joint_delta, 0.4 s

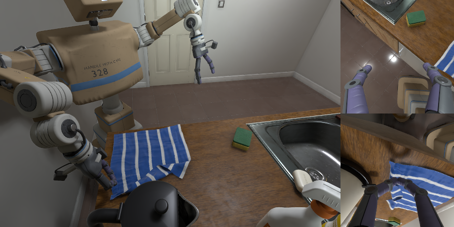R joints 115 30 -124 65 -60 33 -28, 544 -296 63, 17 25 -95, -93 36 -7, 0, tips 0 -7 146, 0 6 147. L joints 131 35 -104 102 -84 9 -108, 478 276 187, 42 5 -91, 10 -99 0, 119, tips 0 68 146, 0 -68 147. Torso joints 467. Camera 850 -376 540, -53 57 -63, 73 69 1

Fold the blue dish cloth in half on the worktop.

R472528543505527474556530t500483500i500517500 L500500500500500500500499t500500500i500500500
